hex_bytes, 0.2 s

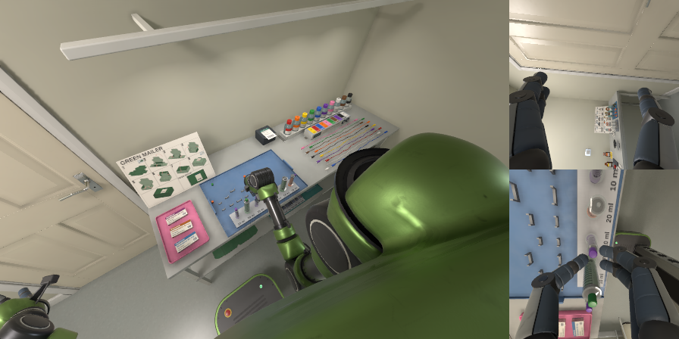R 6 767 432, 11 99 -1, 68 -8 -72, 15, tips 0 -17 145, 12 16 146, -12 15 146. L -642 511 24, -92 0 39, 0 100 0, 126, tips 0 75 145, 12 -74 147, -12 -74 147. Base. Head -33 52. Camera 899, 0 78 62, 100 0 0

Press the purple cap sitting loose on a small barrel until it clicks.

82183B7A17FA7C37F9DF8800800800800800800800800800800800800800800800000800800800800800800800800800800800800800800
